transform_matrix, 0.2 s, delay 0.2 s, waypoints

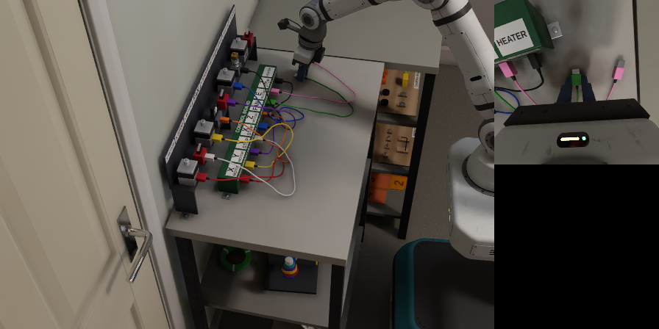R 583 -282 16, 17 -5 -98, -29 -96 0, 18. Base. Camera 438 1260 1314, 14 -66 -73, -99 -15 -6
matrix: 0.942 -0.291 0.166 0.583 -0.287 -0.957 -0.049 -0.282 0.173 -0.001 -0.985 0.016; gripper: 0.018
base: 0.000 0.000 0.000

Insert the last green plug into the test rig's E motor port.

matrix: 0.942 -0.291 0.167 0.587 -0.287 -0.957 -0.049 -0.281 0.174 -0.001 -0.985 0.080; gripper: 0.000
base: -0.001 0.000 0.000
